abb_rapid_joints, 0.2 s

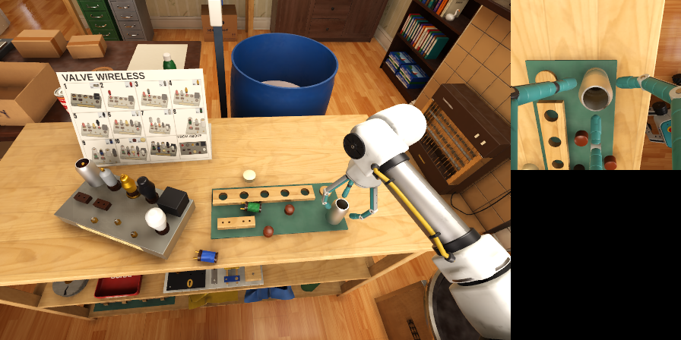R joints 113 103 -102 101 87 -99 -127, 334 -699 89, 0 0 -100, -58 82 0, 60, tips 0 -36 200, 32 19 199, -32 18 200. Torso joints 330. Base. Camera 185 -302 674, 50 -33 -80, -50 -87 4
MoveAbsJ [113.1,103.2,-101.7,101.4,86.7,-98.6,-126.7], vmax, fine, tool0;
g_MoveTo 60.3;
Set_thumb [0.0,-35.9,199.6];
Set_index [32.1,18.5,199.2];
Set_middle [-31.8,18.4,199.6];
Set_torso [329.8];
Set_base [0.0,0.0,0.0];

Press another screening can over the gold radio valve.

MoveAbsJ [112.6,103.5,-102.9,101.5,86.4,-96.6,-126.7], vmax, fine, tool0;
g_MoveTo 52.2;
Set_thumb [0.0,-31.0,199.6];
Set_index [28.0,16.5,199.2];
Set_middle [-27.8,15.3,199.6];
Set_base [-0.1,-0.1,0.0];
